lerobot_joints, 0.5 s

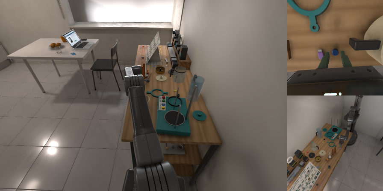R joints -20 88 13 0 79 103, 810 200 32, 0 0 -100, -99 -12 0, 36. Torso joints 529. Base. Camera -82 14 780, 76 12 -64, 15 -99 0
{"j1.pos": -19.8, "j2.pos": 87.7, "j3.pos": 13.3, "j4.pos": 0.0, "j5.pos": 79.0, "j6.pos": 102.9, "grip.pos": 32, "t1.pos": 528.7, "forward.pos": 0.0, "left.pos": 0.0, "turn_left.pos": 0.0}

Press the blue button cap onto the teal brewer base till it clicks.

{"j1.pos": -19.7, "j2.pos": 89.0, "j3.pos": 13.1, "j4.pos": 0.1, "j5.pos": 77.7, "j6.pos": 103.2, "grip.pos": 32, "t1.pos": 528.8, "forward.pos": 0.0, "left.pos": 0.0, "turn_left.pos": 0.0}
